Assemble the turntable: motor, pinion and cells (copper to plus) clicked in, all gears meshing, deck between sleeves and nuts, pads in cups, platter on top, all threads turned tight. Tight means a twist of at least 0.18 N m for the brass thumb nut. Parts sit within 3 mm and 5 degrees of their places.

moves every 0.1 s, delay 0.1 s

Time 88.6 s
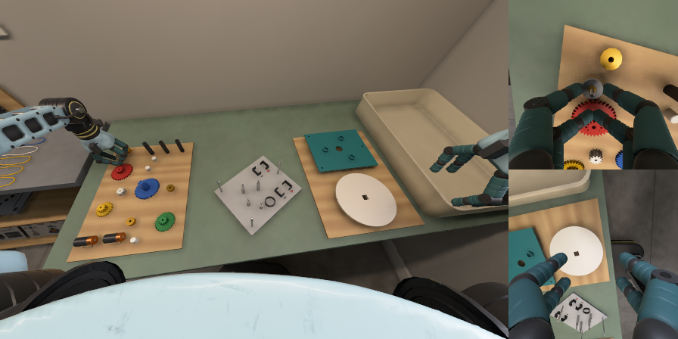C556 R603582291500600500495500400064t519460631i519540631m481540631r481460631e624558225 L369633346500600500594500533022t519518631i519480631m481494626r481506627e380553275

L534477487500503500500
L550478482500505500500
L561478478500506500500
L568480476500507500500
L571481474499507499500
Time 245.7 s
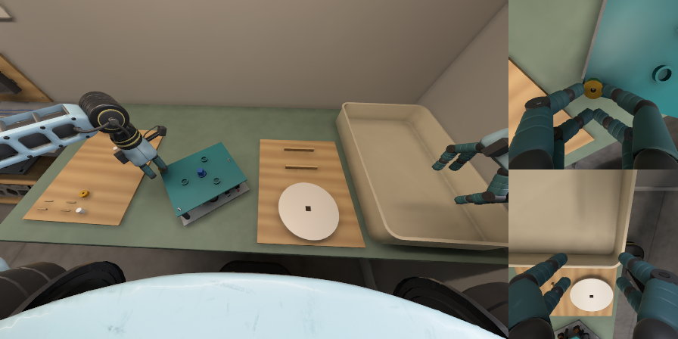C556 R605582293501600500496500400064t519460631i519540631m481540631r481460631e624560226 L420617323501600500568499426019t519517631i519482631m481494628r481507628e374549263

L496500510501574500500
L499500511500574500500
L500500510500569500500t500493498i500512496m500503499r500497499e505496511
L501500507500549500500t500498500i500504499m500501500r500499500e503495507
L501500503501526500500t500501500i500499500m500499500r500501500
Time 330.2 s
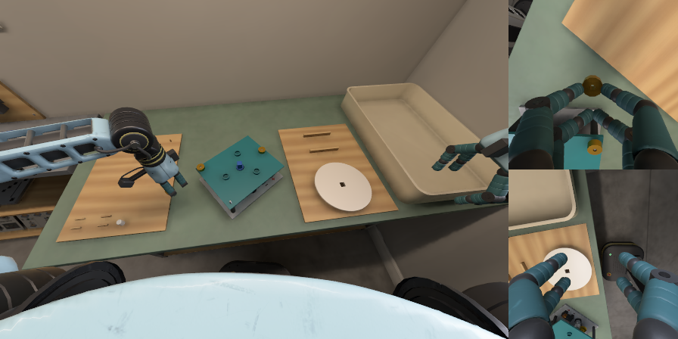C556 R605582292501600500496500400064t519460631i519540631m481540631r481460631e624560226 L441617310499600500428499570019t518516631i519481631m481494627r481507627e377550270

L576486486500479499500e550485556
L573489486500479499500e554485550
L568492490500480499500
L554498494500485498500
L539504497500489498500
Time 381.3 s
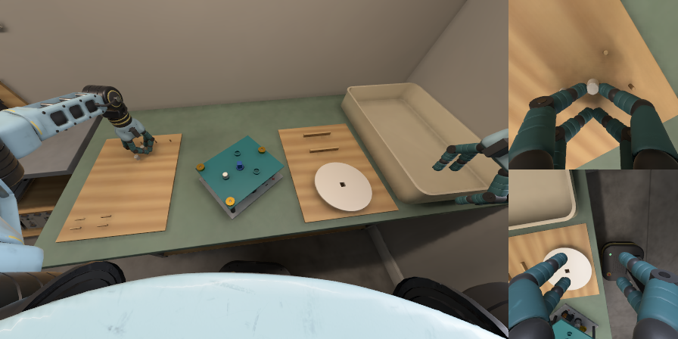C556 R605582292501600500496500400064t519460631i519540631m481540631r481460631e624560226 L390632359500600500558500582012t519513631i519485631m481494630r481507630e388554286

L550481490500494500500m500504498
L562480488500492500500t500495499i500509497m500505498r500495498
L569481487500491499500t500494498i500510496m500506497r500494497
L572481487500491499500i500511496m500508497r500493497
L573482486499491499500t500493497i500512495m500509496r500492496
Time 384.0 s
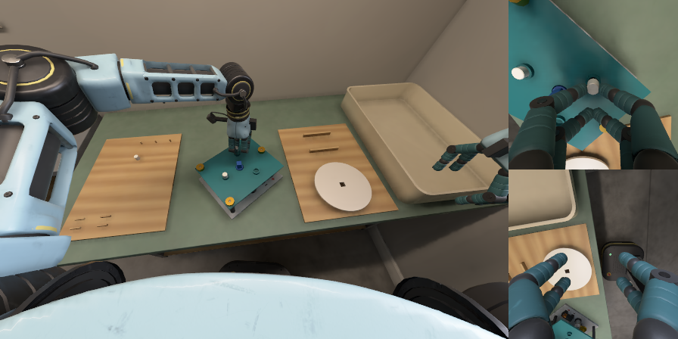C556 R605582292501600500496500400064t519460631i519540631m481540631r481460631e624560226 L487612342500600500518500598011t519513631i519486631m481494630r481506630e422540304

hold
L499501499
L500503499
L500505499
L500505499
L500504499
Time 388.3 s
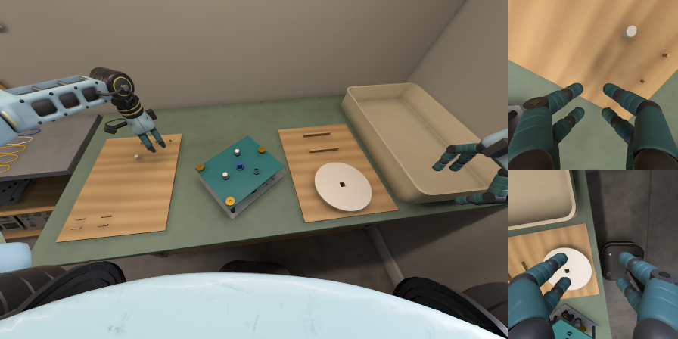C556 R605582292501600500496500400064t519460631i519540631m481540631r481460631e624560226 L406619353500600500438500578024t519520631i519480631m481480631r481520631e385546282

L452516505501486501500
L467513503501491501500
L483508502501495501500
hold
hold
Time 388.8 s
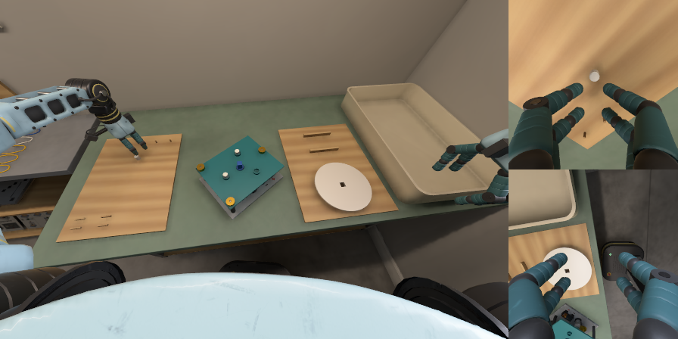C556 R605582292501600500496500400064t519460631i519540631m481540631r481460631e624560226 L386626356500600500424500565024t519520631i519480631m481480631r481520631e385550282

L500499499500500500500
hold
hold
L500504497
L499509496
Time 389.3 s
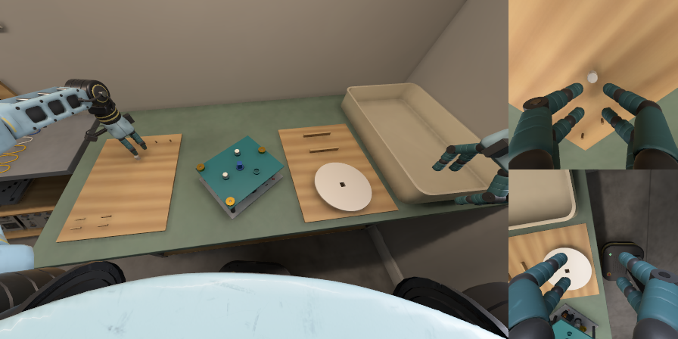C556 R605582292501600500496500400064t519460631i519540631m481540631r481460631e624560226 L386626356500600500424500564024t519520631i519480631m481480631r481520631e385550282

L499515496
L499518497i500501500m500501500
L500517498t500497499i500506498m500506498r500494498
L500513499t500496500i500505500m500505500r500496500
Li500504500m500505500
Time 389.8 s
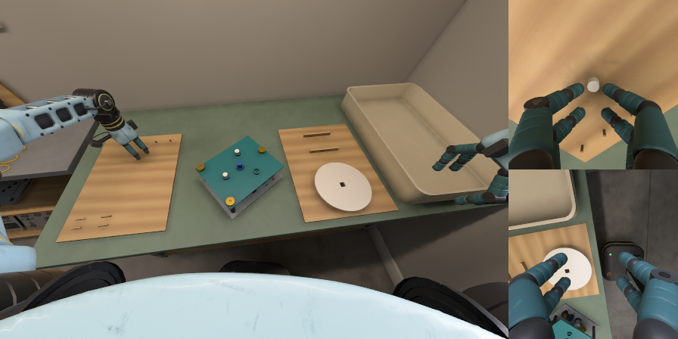C556 R605582292501600500496500400064t519460631i519540631m481540631r481460631e624560226 L385633355500600500424500565020t519518630i519482630m481483630r481517630e385552282

Lt500497501i500503501m500503501r500497501
L500500499t500496500i500504500m500504500r500497500
Lt500496500i500505500m500505500r500496500
Lt500501500i500500499m500505500r500496500
Lt500501500i500499500m500505500r500496500
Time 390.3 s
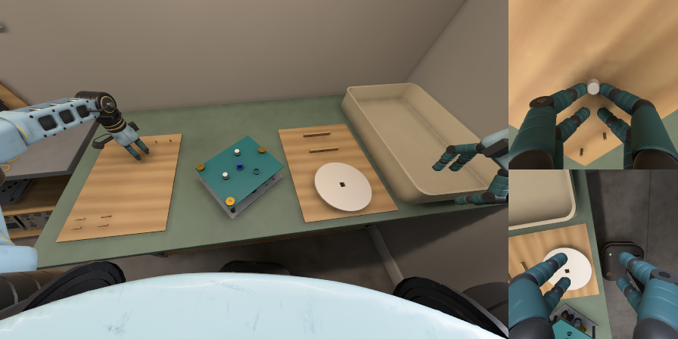C556 R605582292501600500496500400064t519460631i519540631m481540631r481460631e624560226 L385634355500600500424500565013t519514631i519485632m481489631r481513631e385553283

Lm500505500r500496500
Lm500505500r500496500
Li500501500r500496500
Lr500496500
Lt500498499i500503499m500502499r500498499
Lt500494498i500508497m500508496r500494497
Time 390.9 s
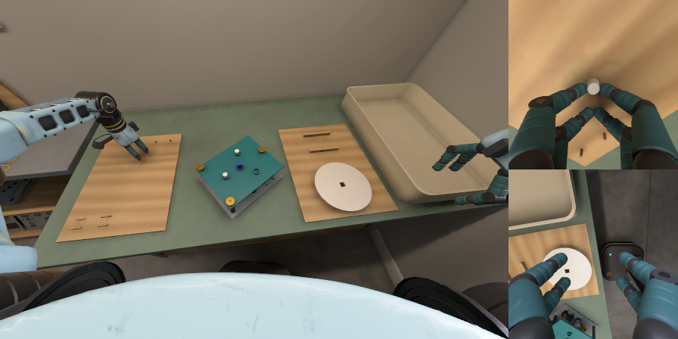C556 R605582292501600500496500400064t519460631i519540631m481540631r481460631e624560226 L385634355500600500424500565015t519516631i519485631m481494632r481508631e386553283

Lt500491497i500513495m500513494r500489495
L500498499t500493498i500510496m500510495r500491496
L503491498500501500500i500510496m500510495r500491496
L508483497500503500500
L523477493500507500500r500490496
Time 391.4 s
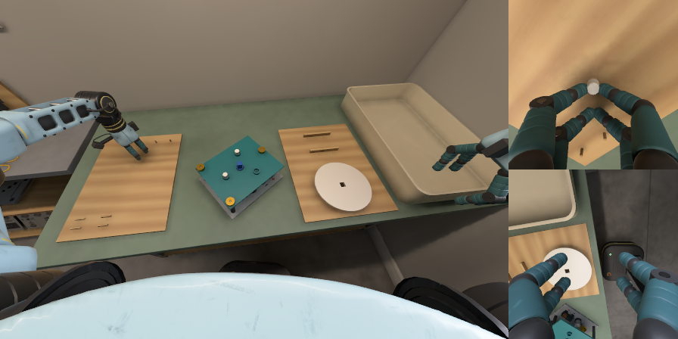C556 R605582292501600500496500400064t519460631i519540631m481540631r481460631e624560226 L386634355500600500424500565011t519513631i519486631m481496631r481507631e385552282

L539474489500512500500i500511496m500510495r500490495
L557473484500518500500m500511495r500489495
L568473481500521500500e499486497
L575474479500524500500t500493497e504484503
L578475478499524500500
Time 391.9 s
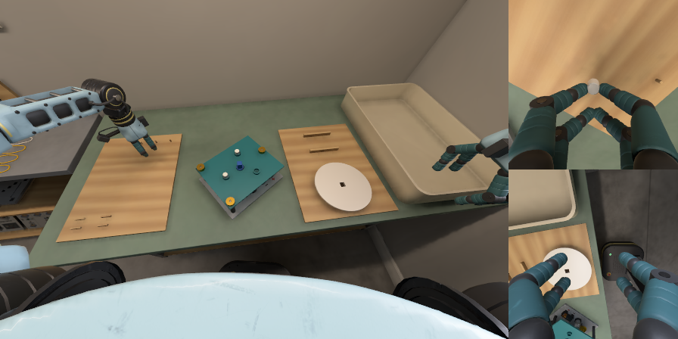C556 R605582292501600500496500400064t519460631i519540631m481540631r481460631e624560226 L403623350499600501437499578011t519514631i519486631m481496631r481507631e383547279

L579477478499525499500
L579479477499525499500
L579480477499526499500
L579481477499525499500e528485525
L579483477499525499500e533486527
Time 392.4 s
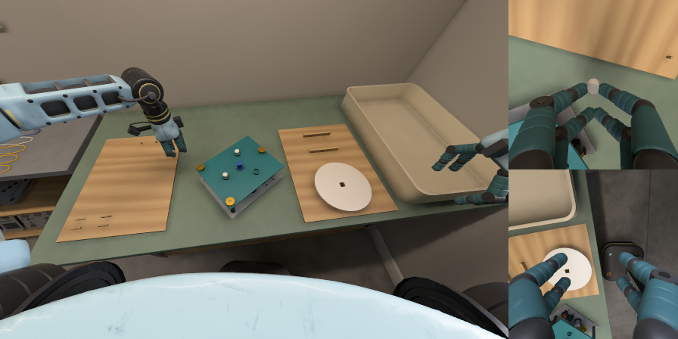C556 R605582292501600500496500400064t519460631i519540631m481540631r481460631e624560226 L436614341499600501470499595011t519513630i519486631m481496631r481507631e388541284

L579485476499525499500e540486529
L579487476500526499500e543488528
L579489476500526499500
L579492476500526499500
L578496476499526499500
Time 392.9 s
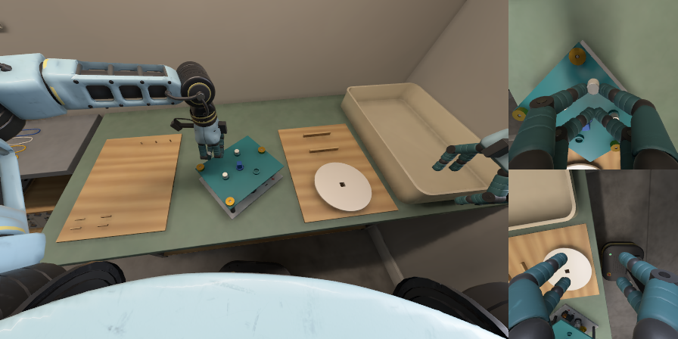C556 R605582292501600500496500400064t519460631i519540631m481540631r481460631e624560226 L470607332499600501507499600011t519513630i519486631m481496631r481507631e405535296

L573502477499524499500
L564509480499521499500
L547516485500516499500
L529519490500510498500
L514515494500505498500
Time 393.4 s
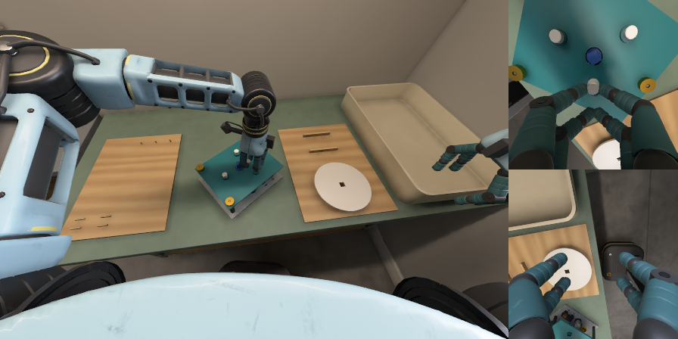C556 R605582292501600500496500400064t519460631i519540631m481540631r481460631e624560226 L499609323498600500539501592011t519513630i519486631m481496631r481507631e427536304

hold
hold
hold
hold
hold
L499500500
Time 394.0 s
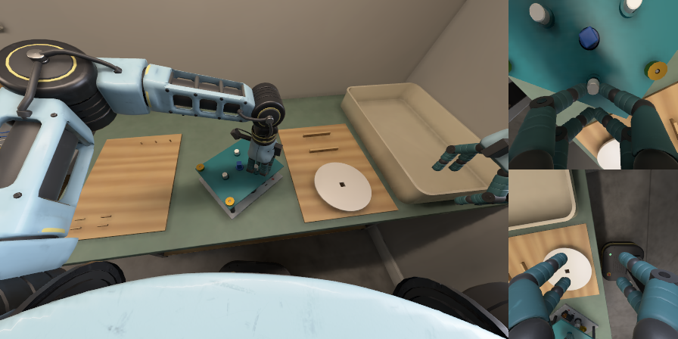C556 R605582292501600500496500400064t519460631i519540631m481540631r481460631e624560226 L503613322500600500543500590011t519513630i519486631m481496631r481507631e430539305

L499502500
L500504500
L500505499
L500505499
L499504499
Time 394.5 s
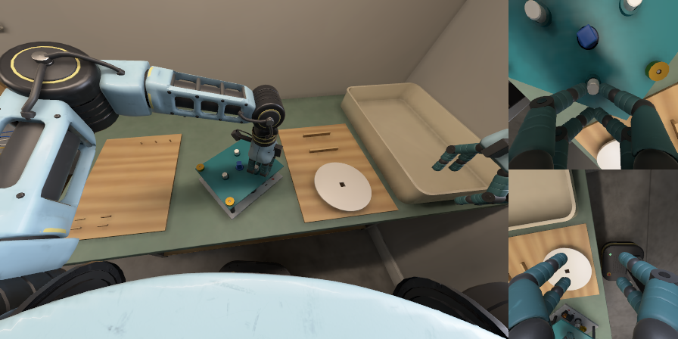C556 R605582292501600500496500400064t519460631i519540631m481540631r481460631e624560226 L503614322500600500543500590011t519513630i519486631m481496631r481507631e431539306

L499505499
L499506499
L499506499
hold
hold
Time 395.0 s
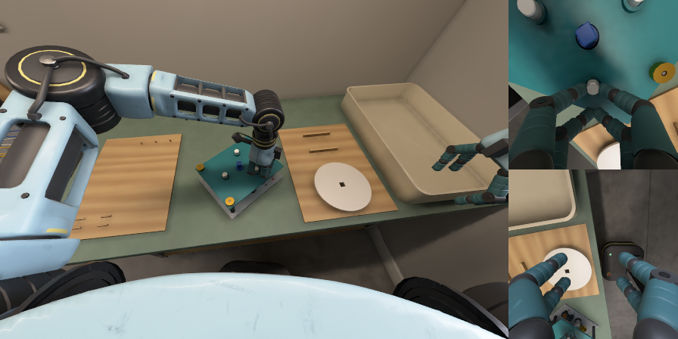C556 R605582292501600500496500400064t519460631i519540631m481540631r481460631e624560226 L503616322500600500543500590011t519513630i519486631m481496631r481507631e431540306

hold
Lt500495498i500510496m500509495r500491496
Lt500498499i500504498m500504498r500496498
Lt500501500i500499500m500499500r500501500
Lt500503500i500497500m500497500r500503500
Lt500504500i500495500m500495500r500505500
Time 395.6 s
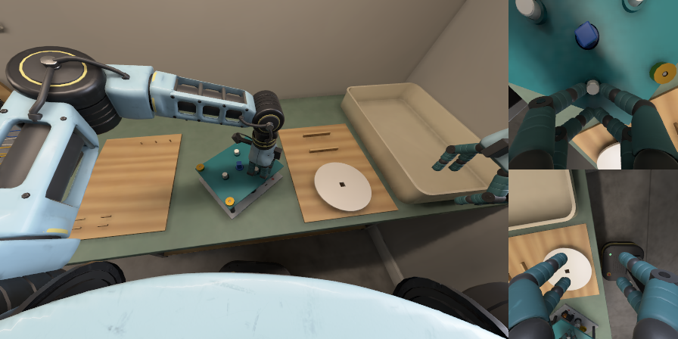C556 R605582292501600500496500400064t519460631i519540631m481540631r481460631e624560226 L503617322500600500543500590013t519514630i519485631m481494631r481509631e431541306

Lt500507500i500494500m500487500r500509500
Lt500503500i500497500r500509500
Li500499500
Lt500499501i500501500
hold
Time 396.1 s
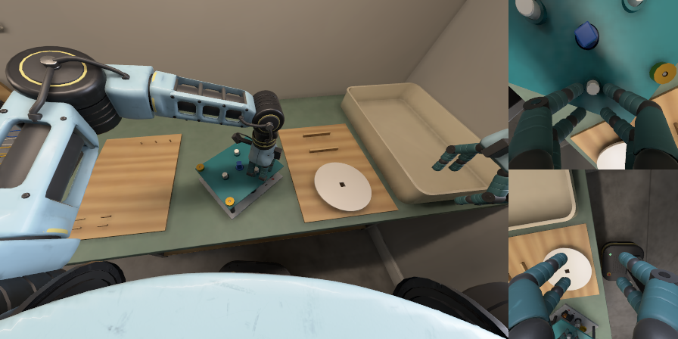C556 R605582292501600500496500400064t519460631i519540631m481540631r481460631e624560226 L503617322500600500543500590023t519519631i519480631m481482631r481519631e431541306

L499499499
L500493498500499500500
L502486496500496500500t500503500i500497500m500496500r500504500
L508480490500489500500t500515500i500485500m500485500r500515500e506485497
L515477483500481500500t500516500i500484500m500484500r500516500e513483497
L518481481500477500500i500487500m500487500
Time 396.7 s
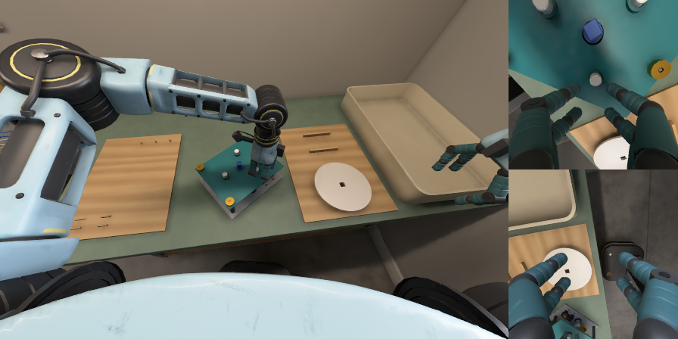C556 R605582292501600500496500400064t519460631i519540631m481540631r481460631e624560226 L505612320500600500536500593038t519528632i519474631m481473631r481527631e432538305

L516486482500479500500
L510493488500486500500r500503500
L504497494500493500500
hold
hold
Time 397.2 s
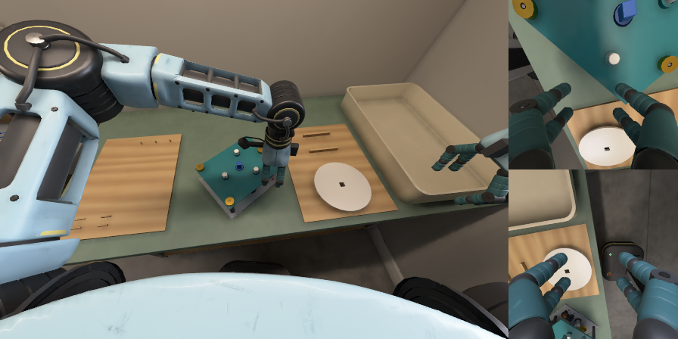C556 R605582292501600500496500400064t519460631i519540631m481540631r481460631e624560226 L510608315499600500513500599055t519535631i519464631m481464631r481535631e437534305

hold
B500497500
B502488500
B505474500
B507463500
L505500500 B507459500
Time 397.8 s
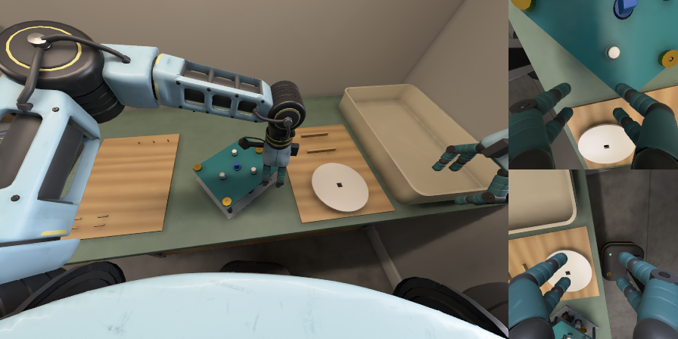C556 R606581292501600500496500400064t519460631i519540631m481540631r481460631e626560226 L511608315500600500513500599055t519535631i519464631m481464631r481536631e439534305

B506464500
B504477500
hold
hold
hold
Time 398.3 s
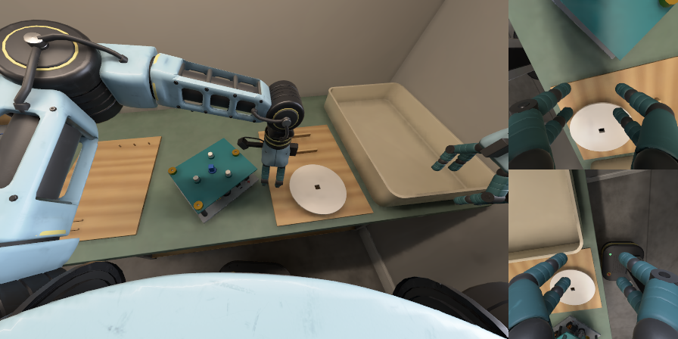C556 R603582292500600500496500400064t519460631i519540631m481540631r481460631e621559226 L509608315499600500513500599055t519535631i519464631m481464631r481536631e433534304

hold
hold
hold
hold
hold
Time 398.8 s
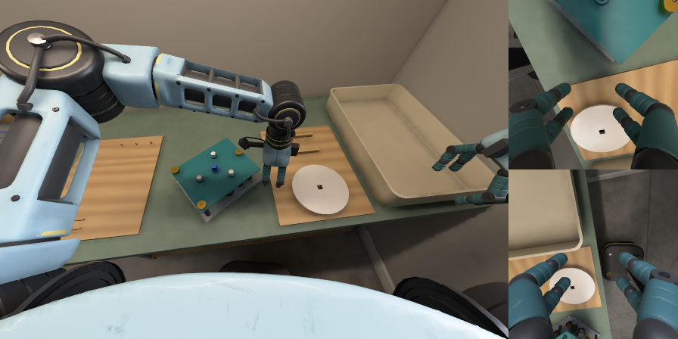C556 R605582292500600500496500400064t519460631i519540631m481540631r481460631e623560226 L510608315499600500513500599055t519535631i519464631m481464631r481536631e436534305

hold
hold
hold
R494506506500496500500t500501500i500499500m500498500r500501500 L506503493500493500500
R487513515500491500500t500510499i500485498m500485499r500515498 L512507487500485500500
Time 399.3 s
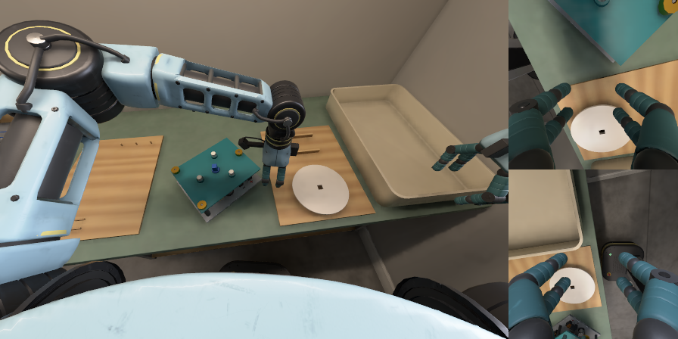C556 R605582292501600500496500400064t519460631i519540631m481540631r481460631e624560226 L510608315499600500513500599055t519535631i519464631m481464631r481536631e437534305

R479523527500485500500t500504500i500496500m500496500r500504500 L521514479500474500500
R474531536500480500500t500512498i500482497m500482497r500518497 L528519472500466500500
R470537543500476500500t500498500i500504500m500504500r500496500 L533523466500459500500
R468541546501474500500m500505501 L535525463501456500500
R466543547501474500500t500494501i500509501 L532525465501458499500
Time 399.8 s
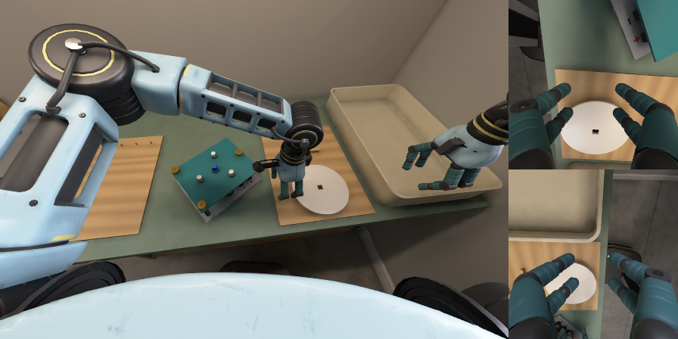C556 R597592304501600499519499402041t519470630i519527630m481527630r481473630e624553235 L520614306499600500475500597055t519535631i519464631m481464631r481536631e447535304

R466543547502474500500 L528524468501462499500
R466544547502474501500m500502500e483482555 L520521476500471499500
R467544547502474501500e478488557 L513517483500480499500
R470543545501475500500 L506510490
R473540540501478500500 L502504495500496499500
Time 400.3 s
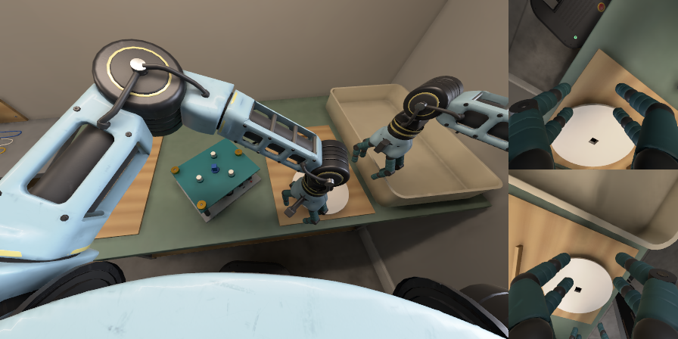C556 R583611325501600499554499416056t519464631i519536631m481536631r481464631e618544259 L531624294499600500431499572055t519535631i519464631m481464631r481536631e462538301

R479534530502483500500
R486525520502488501500
R492515510
hold
hold
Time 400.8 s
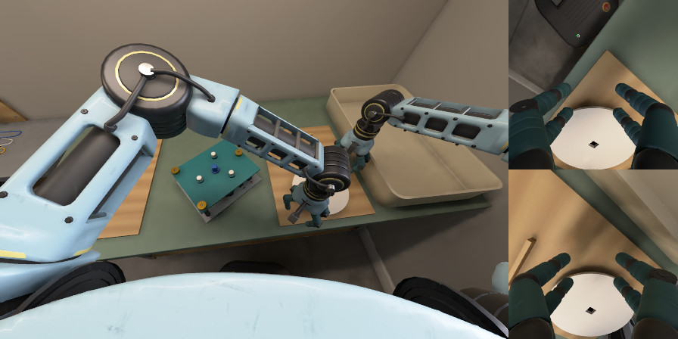C556 R575625337501600499573499431056t519464631i519536631m481536631r481464631e611546274 L532625292500600500428500570055t519535631i519464631m481464631r481536631e463538300

hold
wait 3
R499498499
hold
hold
hold
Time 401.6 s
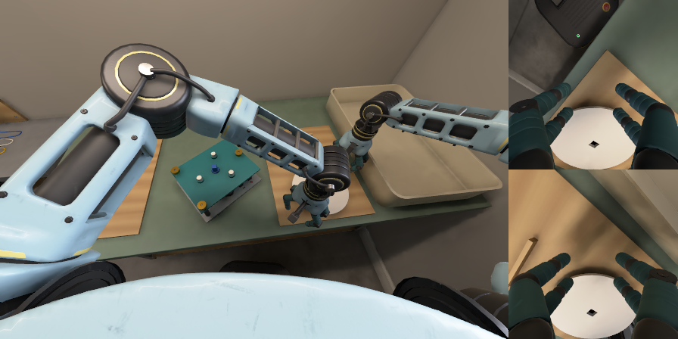C556 R575626338501600500573500432056t519464631i519536631m481536631r481464631e610546274 L532625293500600500428500570055t519535631i519464631m481464631r481536631e463538301

R500503499500502500500 L498504503500501500500
R501508498500504500500 L498509506500503500500
R502514498500505500500 L497514506500503500500
R501517498 L498517504500503500500
R501516498500502499500 L498517502
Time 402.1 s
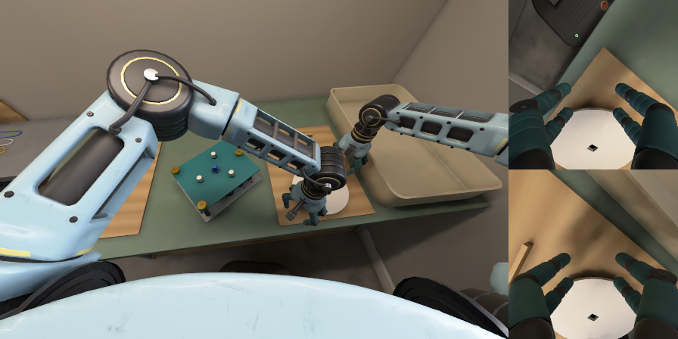C556 R576629337500600500570500429056t519464631i519536631m481536631r481464631e610547274 L532629294500600500430500571055t519535631i519464631m481464631r481536631e463540301

R500513498 L499515501
R498510498 L500510500
R497506497 L501507501
R495503496 L502503502
R495501495 L503501503
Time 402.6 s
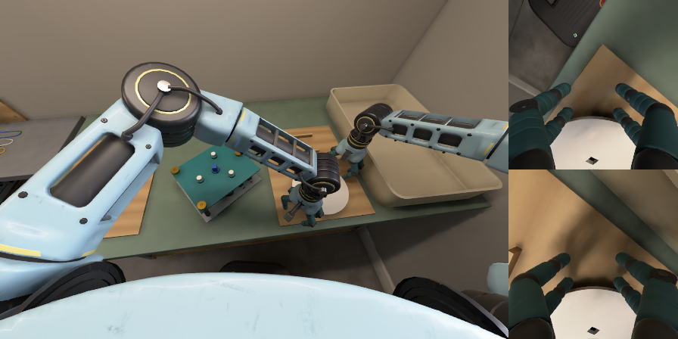C556 R575634337501600500569499428056t519464631i519536631m481536631r481464631e610549275 L532634295499600500431500572055t519535631i519464631m481464631r481536631e464544301

R494500494 L504500504
R494499494 L505499504
R494499494 L505499504
R494499494 L504499505
R494499494500500501500
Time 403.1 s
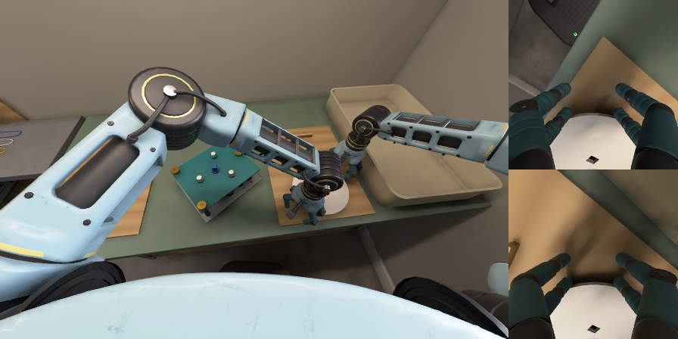C556 R574634335502600500569499428056t519464631i519536631m481536631r481463631e610549275 L534634297499600499431500572055t519535631i519464631m481463631r481536631e466545301

hold
Rr500502500 Lm500502500
hold
Rr500503501 Lm500502499
R494498494 L503497504
R494489494 L503487504m500503499
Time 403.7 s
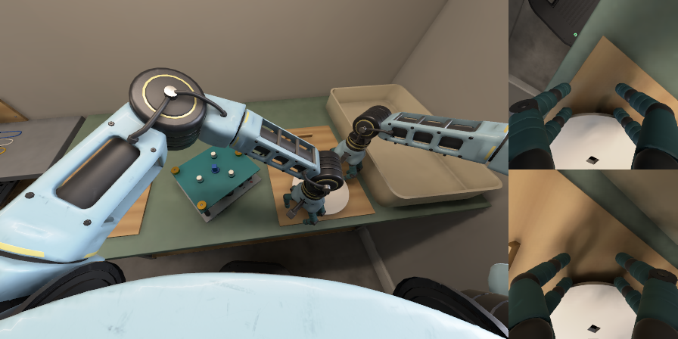C556 R574634335501600501569500427056t519464631i519536631m481537631r481463631e610549274 L534635297499600499431500573055t519535631i519464631m481463631r481536631e466545301

R492478495r500503500 L501476505m500503500
R483469496e497487502 L492467506
R471467496m500499500 L481465507
R458469498r500504499 L467467508m500503500
R447472499 L456471510501500499500r500499500
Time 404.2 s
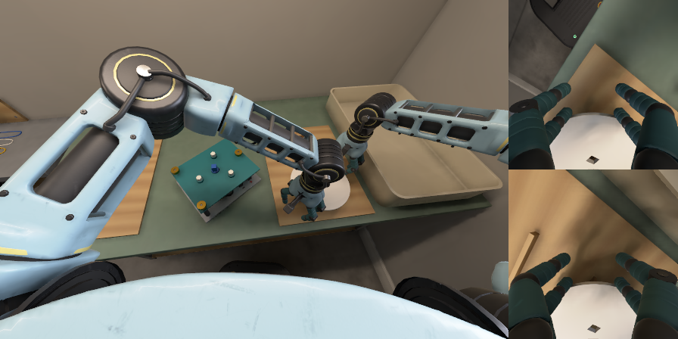C556 R569624336501600502569500427056t519464631i519536631m481537631r481463632e610546274 L529625297499600499431500573055t519535631i519464631m481463631r481537631e461539302

R441477500m500498500 L450475511
R438480499499500501500 L447479511
R437483499 L446481511m500504500
R436485499499501501500r500504499e462490528 L445484510501500500500
R436487499 L445485510
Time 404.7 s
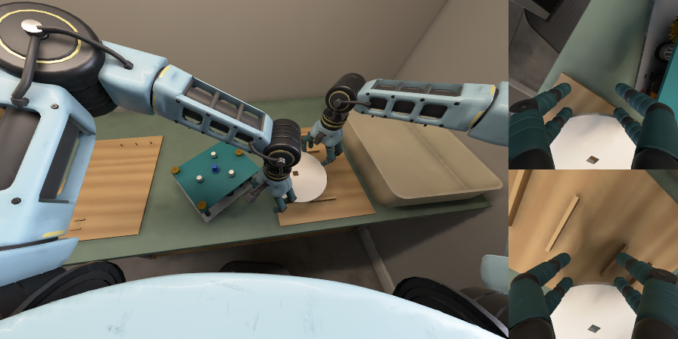C556 R547615338502600501568500427056t519464631i519536631m481537631r481463631e600541284 L507616300499600499432500573055t519535631i519464631m481463631r481537631e439530303

R435489499 L444487511501500499500r500498500
R435490500m500497500 L444488511
R435491500r500505500 L444489510501500499500m500504500e444495478
R435492499499500502500 L444491510501500500500
R435494499 L444492510
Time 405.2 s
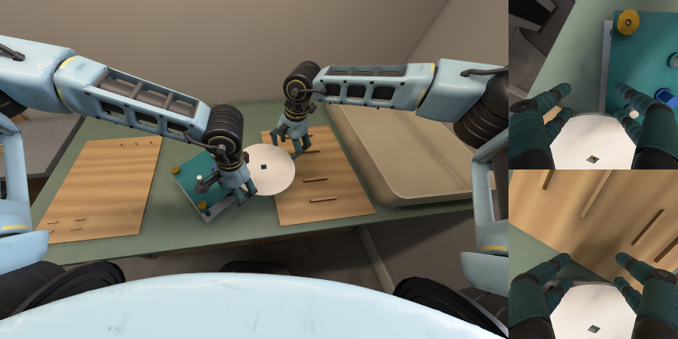C556 R523610341502600501567499426056t519464631i519536631m481537631r481463631e583538294 L482611303500600499433500574055t519535631i519464631m481463631r481537631e414527297

R435495499 L444494510501500500500
R435497499 L444495510r500497500
R435499499500500501500m500497500 L444498510501500500500
R438502499r500506499 L447501510e457525463
R449506498 L458505508501500500500m500505499e469525471
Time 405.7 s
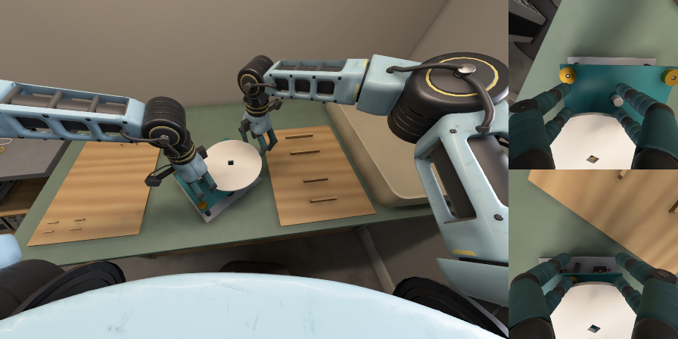C556 R498609343503600500566499425056t519464631i519536631m481537631r481463631e561540300 L456610306500600499433501575055t519535631i519464631m481463631r481537631e390531282

R461509496 L471508506e479524480
R476508495m500496500 L486506505
R487504494
L502499504
Rr500506500
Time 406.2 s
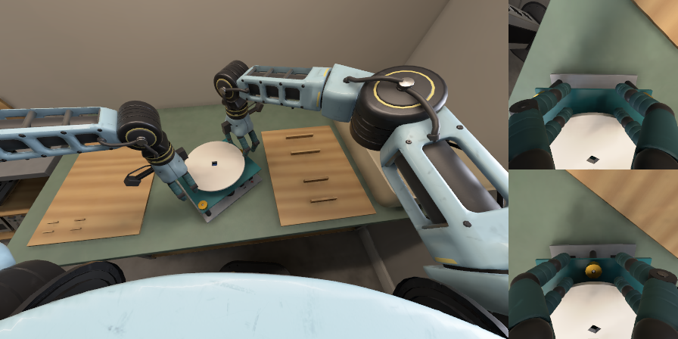C556 R487612345503600501566499425056t519464631i519536631m481537631r481464631e548544300 L446613307499600499434500575055t519535631i519464631m481464631r481537631e381540272

Rm500496499
R494500493499500502500 Lr500496500
R495501493m500496499 L504499503501500500500
R495503492 L504501503r500496499
R496504492m500495500 L504502503
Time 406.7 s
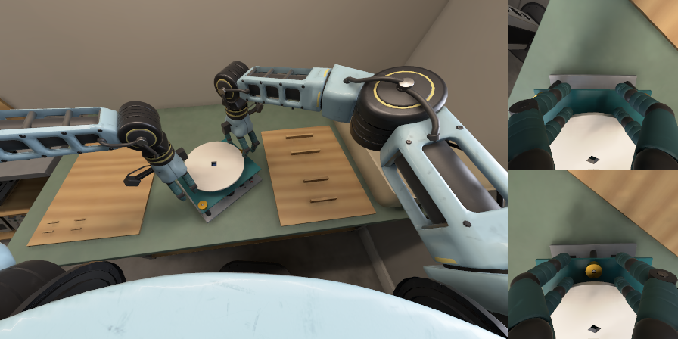C556 R487613345502600501566499425056t519464631i519536631m481537631r481464631e548545301 L445613307499600499434500575055t519535631i519464631m481464631r481537631e381540272

R495504493 L504502503
R495504493 L504503503m500505500
R495505493 L504504503
R495504493
Lr500496500
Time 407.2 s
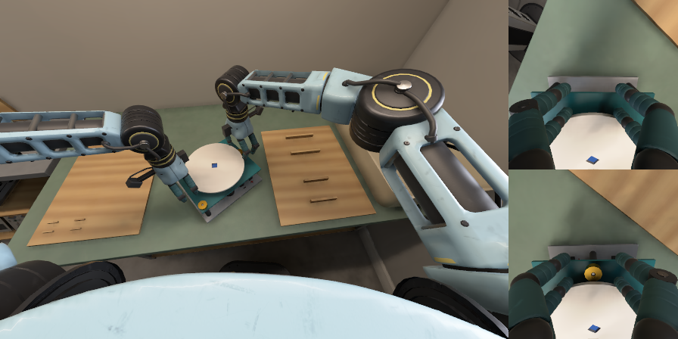C556 R487615344502600501566499425056t519464631i519536631m481537631r481464631e548546301 L445615307498600499434500575055t519535631i519464631m481463631r481536631e381540273

Rm500495499 Lm500506500
hold
Rm500494499
Lm500506499
R497499495r500506499 L503498502
R500499497 L502498500
R502499499m500495500 L500498499e497507497
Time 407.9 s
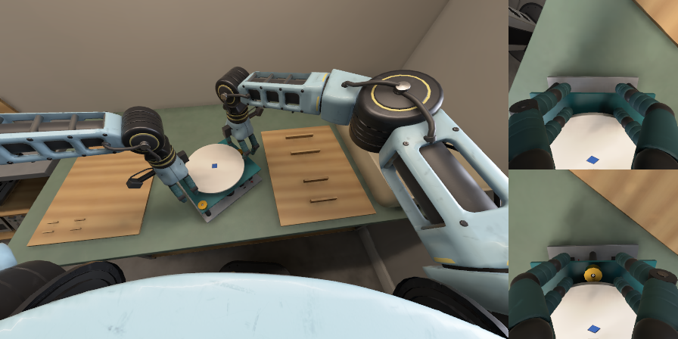C556 R487615344502600501566499425056t519464631i519536631m481536631r481463631e548546301 L445615307499600499434500575055t519535631i519464631m481464631r481536631e381541273

R503499500m500495500 L498499497e494509494
R505499502500500501500 L496499495e495508493
R506498503 L495498494e493506491
R506496503m500499500r500502500 L496496494m500501500r500501500
R505493502m500503500r500497500 L498493496m500497500r500503500
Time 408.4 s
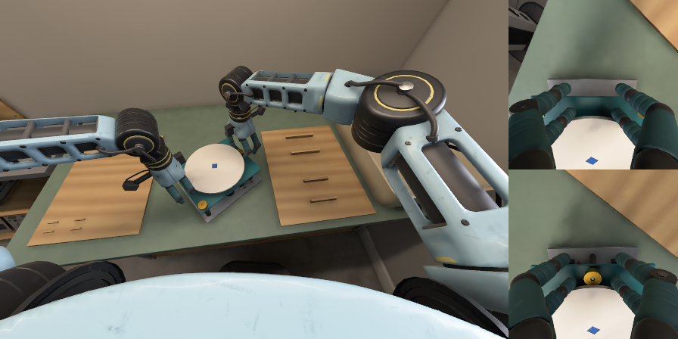C556 R488615345501600500566500425056t519464631i519536631m481532631r481469630e549546301 L443615306499600500434500575055t519535631i519464631m481469630r481533631e379544270

R503488501m500504500r500496501 L499489498m500496501
R502483500r500496501 L500484499
R503478500 L500480501
R506474502t500497500i500503500m500504500r500495500 L499478503t500503500i500497500m500496500r500503500
R512467508t500493500i500507500m500508500r500492500 L492474506t500508500i500493500m500492500r500507500
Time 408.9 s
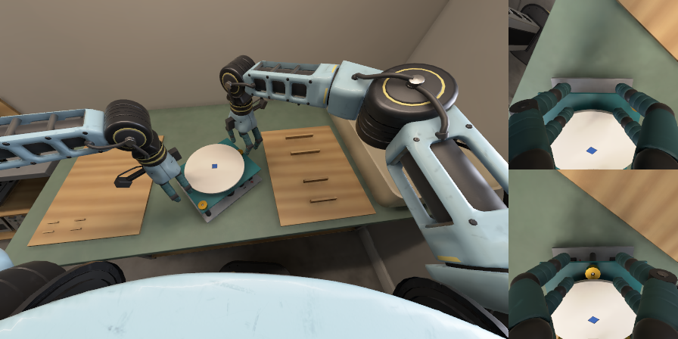C556 R489609346500600500566500425056t519464631i519536631m481535631r481465631e550544301 L442610306499600500434500575055t519536631i519464631m481465631r481536631e378544268

R518460514 L484470507r500507500
R519461515 L480467496
R518467513 L482467480
R512479507 L488472472
L494480473
